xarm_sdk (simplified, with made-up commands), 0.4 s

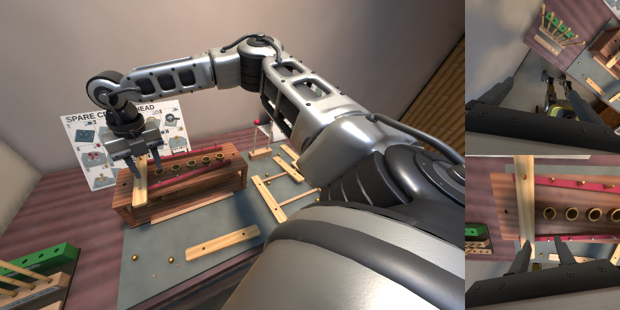R 476 -116 216, 0 2 -100, -14 -99 -2, 46. L 371 291 454, 0 0 -100, 0 -100 0, 110. Base. Head -46 40. Camera 99 -61 521, 53 -55 -64, -72 -70 0
right.set_servo_cartesian([476.1, -115.7, 216.0, -178.7, 0.2, -7.9])
right.set_gripper_position(354)
left.set_servo_cartesian([370.5, 290.7, 454.0, 180.0, -0.1, 0.0])
left.set_gripper_position(850)
base.move(0.0, 0.0, 0.0)
head.move(-45.8, 40.1)

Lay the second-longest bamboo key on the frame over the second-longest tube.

right.set_servo_cartesian([415.3, -131.2, 200.3, -176.7, 0.5, 9.2])
left.set_servo_cartesian([370.9, 291.0, 453.9, 180.0, -0.1, 0.0])
base.move(-0.2, 0.0, 0.0)
head.move(-45.7, 40.1)
